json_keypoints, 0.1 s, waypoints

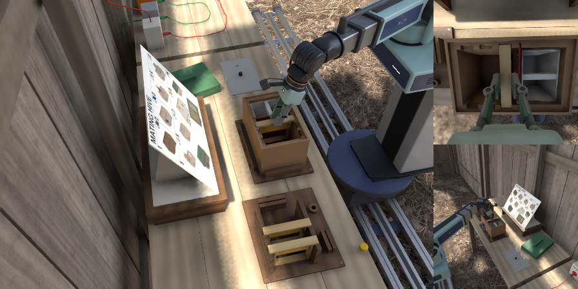R 632 275 146, 35 2 -94, 3 -100 -1, 21. Camera 919 1073 987, -7 -66 -75, -98 18 -7
{"arm": {"points": [589.8, 272.8, 258.0, 631.3, 295.8, 145.9, 632.4, 254.8, 145.4]}}

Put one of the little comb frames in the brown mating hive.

{"arm": {"points": [591.1, 273.3, 257.8, 631.5, 300.8, 145.3, 632.7, 249.7, 144.9]}}
